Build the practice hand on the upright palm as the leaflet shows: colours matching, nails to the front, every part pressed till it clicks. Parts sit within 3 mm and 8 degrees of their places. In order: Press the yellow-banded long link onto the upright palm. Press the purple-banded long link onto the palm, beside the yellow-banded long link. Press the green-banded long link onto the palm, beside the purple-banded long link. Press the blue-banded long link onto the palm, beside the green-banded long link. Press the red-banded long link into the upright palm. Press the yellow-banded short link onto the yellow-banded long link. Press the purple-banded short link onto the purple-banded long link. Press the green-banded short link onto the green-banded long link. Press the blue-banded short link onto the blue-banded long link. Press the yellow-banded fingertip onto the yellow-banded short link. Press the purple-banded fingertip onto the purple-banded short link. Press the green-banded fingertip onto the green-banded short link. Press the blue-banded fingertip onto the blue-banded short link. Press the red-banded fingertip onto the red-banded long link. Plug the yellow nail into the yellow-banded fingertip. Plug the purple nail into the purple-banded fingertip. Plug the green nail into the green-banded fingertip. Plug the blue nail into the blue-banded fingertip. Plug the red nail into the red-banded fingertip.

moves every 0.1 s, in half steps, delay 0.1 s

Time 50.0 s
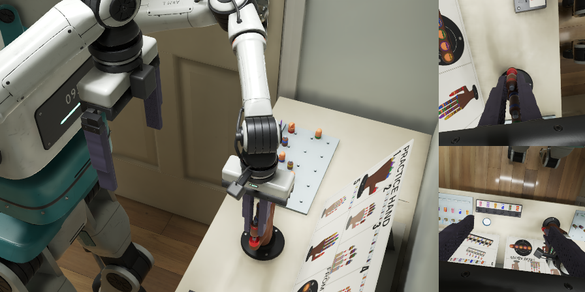C545 R468657405500600500541500591128e412620365 L518744434500600500408500540017e508656505

L500512500
L500514500
L500512500
L500510500
L500510500
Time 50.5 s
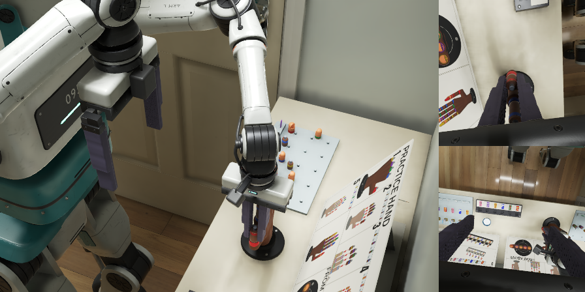C545 R467657405500600500541500591128e412620365 L518747434500600500408500540017e509657505

hold
hold
L500504500
L500498500
L500496500
hold
